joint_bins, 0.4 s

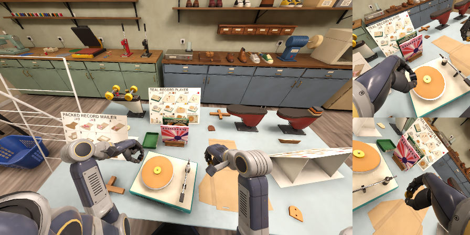R joints -3 7 -4 132 9 -103 -10, 376 -131 220, -1 -1 -100, 93 37 -1, 19, tips 15 29 125, 24 63 126, 6 63 126, -10 43 56, -22 42 51. L joints 15 10 15 126 43 -113 -9, 364 194 238, -10 -41 -91, -97 23 1, 9, tips 15 -31 124, 15 -65 125, 7 -45 63, -10 -43 55, -22 -42 50. Torso joints 691. Base. Camera 115 7 737, 72 6 -69, 8 -100 0

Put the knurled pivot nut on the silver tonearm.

127 138 125 109 159 130 90 9 127 129 128 128 128 128 128 127 128 128 128 128 128 128 128 128 128 128 128 128 128 128 0 128 128 128 128 128 128 128 128 128 128 128 128 128 128 128 128 128 128 128
